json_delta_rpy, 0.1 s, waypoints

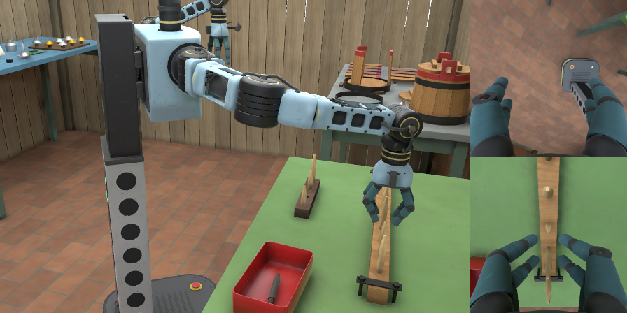R 425 -569 119, 0 1 -100, 82 -58 -1, 28, tips 18 -22 131, 19 22 131, -19 22 131, -19 -22 131. L 308 396 305, 0 0 -100, 0 -100 0, 112, tips 19 66 131, 19 -66 131, -19 -66 131, -19 66 131. Base. Camera -198 -1351 642, 29 88 -38, 95 -31 1

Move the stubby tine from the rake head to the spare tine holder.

{"right": {"position": {"x": -0.1, "y": 0.4, "z": -46.8}, "rotation": {"roll": -0.2, "pitch": -0.3, "yaw": 0.0}, "thumb": {"thumb_x": 0.0, "thumb_y": 0.8, "thumb_z": 0.0}, "index": {"index_x": 0.0, "index_y": -0.5, "index_z": -0.1}, "middle": {"middle_x": 0.0, "middle_y": 0.1, "middle_z": -0.1}, "ring": {"ring_x": 0.0, "ring_y": -0.1, "ring_z": -0.1}}, "left": {"position": {"x": -0.4, "y": 0.1, "z": -0.1}}, "base": {"forward": -0.1, "left": -0.1, "turn_left": 0.0}}
